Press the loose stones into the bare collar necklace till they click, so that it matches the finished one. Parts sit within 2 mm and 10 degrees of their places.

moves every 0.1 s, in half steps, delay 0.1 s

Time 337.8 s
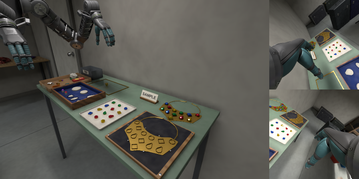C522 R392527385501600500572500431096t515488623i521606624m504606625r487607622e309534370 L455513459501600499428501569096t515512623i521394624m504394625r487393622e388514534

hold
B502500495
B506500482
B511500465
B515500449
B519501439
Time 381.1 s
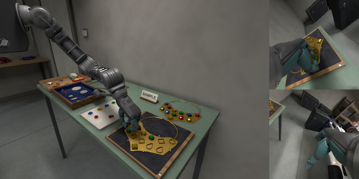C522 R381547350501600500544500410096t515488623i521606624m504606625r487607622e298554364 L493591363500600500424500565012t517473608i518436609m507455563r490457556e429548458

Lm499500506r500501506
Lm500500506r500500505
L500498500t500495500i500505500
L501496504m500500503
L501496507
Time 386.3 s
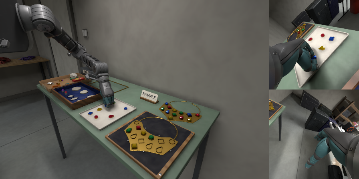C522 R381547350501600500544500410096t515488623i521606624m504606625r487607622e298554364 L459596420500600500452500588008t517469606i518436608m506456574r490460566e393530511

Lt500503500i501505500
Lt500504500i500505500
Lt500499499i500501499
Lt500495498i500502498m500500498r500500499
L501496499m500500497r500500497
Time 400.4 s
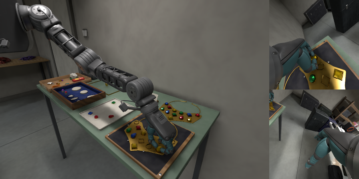C522 R381547350501600500544500410096t515488623i521606624m504606625r487607622e298554364 L520592338500600500428500569005t517468607i518441608m507455563r490457556e441532421

hold
L499506501t500497498i501504498
L500504500t500500501i500501500
L500500500t500502500i500498500
L500494500t500505501i500496500
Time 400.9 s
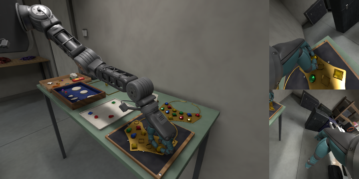C522 R381547350501600500544500410096t515488623i521606624m504606625r487607622e298554364 L520592338500600500428500569006t517468607i518441608m507455563r490457556e441532420

L500488500t500505501i499495500
L500484500t500502500i499496500m500501504r500502504
L501490501t500499499m500502507r500501505
Lm500502507r500501505
Lt501499499m500501507r500501505
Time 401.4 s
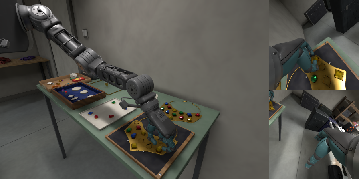C522 R381547350501600500544500410096t515488623i521606624m504606625r487607622e298554364 L520590338500600500428500569011t517472607i517435608m507457569r490458560e442532421

Lr500501505
L500498500t501495500i501506500m499500504r500501504
L501496504t500495500
L501496507
L501498507t500498500i501506500
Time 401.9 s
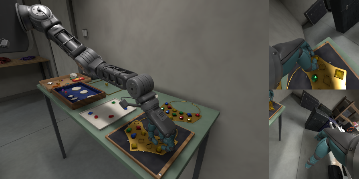C522 R381547350501600500544500410096t515488623i521606624m504606625r487607622e298554364 L520589339500600500428500569004t518467607i518440608m506457574r490459566e442532422

L501502501i500506500
Lt500498500i500506500
L499502499t500497500i501505499
L500506500t500496500i501504499
L499510501
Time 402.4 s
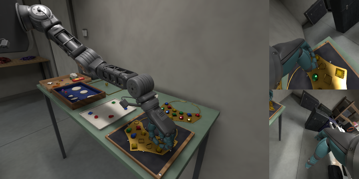C522 R381547350501600500544500410096t515488623i521606624m504606625r487607622e298554364 L520590339500600500428500569000t518464607i519447608m506457574r490459566e442532422

L494518503t500497500
L491526506t500496500
L487534510t500500499
L483544514t500496498i500503499m500499499r500500499
L484544515m500500498
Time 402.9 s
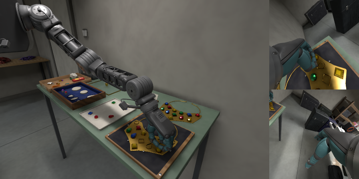C522 R381547350501600500544500410096t515488623i521606624m504606625r487607622e297554364 L520592339501600498427502569000t518463605i520449606m506457574r490459565e441534423

Lr500500498
Lm500500498
hold
L484536513t501496500
L493518507t501500501i500498502
L499498501t500506503i498490503m500500502r500500502
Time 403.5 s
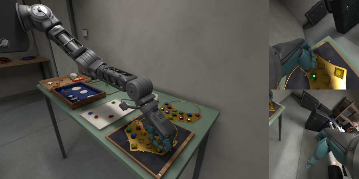C522 R381547350501600500544500410096t515488623i521606624m504606625r487607622e298554364 L520592339501600498427502569000t517462605i520449605m506456571r490459564e441534424

L500490500t500511501i498484502
L503486500t499511501i497484502m500500502
L497484506500502500500t500507500m500500501r500500501
L486488517500506500500t500503500m500500501
L470494532500508500500i500499500
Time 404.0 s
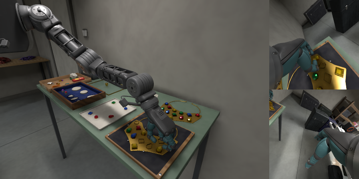C522 R381547350501600500544500410096t515488623i521606624m504606625r487607622e298554364 L519589341500600500429500570015t517474607i517432608m506457574r490459566e442534425

L456496546500512500500i500501500
L442496561500516500500i500501500
L429498573500520500500
L425500580500522503500
L425500580500522503500
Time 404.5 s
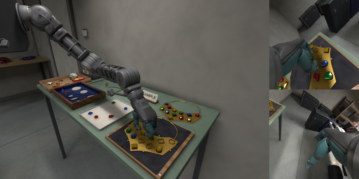C522 R381547350501600500544500410096t515488623i521606624m504606625r487607622e298554364 L505588356501600500439501579015t517474607i517432608m506457574r490459566e439541446

L426500579501522501500
L425500580501520501500
L425502580499520501500
L426502579499522501500
L430508575500520503500
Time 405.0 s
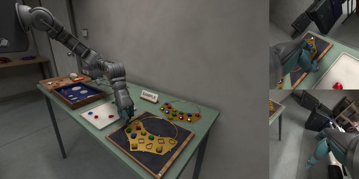C522 R381547350501600500544500410096t515488623i521606624m504606625r487607622e298554364 L484588377501600500456501590015t517474607i517432608m506457574r490459566e431540476

L436514566501518501500
L450518552501514501500
L464518538500510500500
L480512523499506501500
L489510511
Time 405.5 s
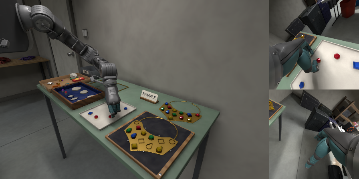C522 R381547350501600500544500410096t515488623i521606624m504606625r487607622e298554364 L470592392501600500468500595015t517474607i517432608m506457574r490459566e421536494

hold
L499502501
hold
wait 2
L500512500t500495500i501505500
L500524503501502499500
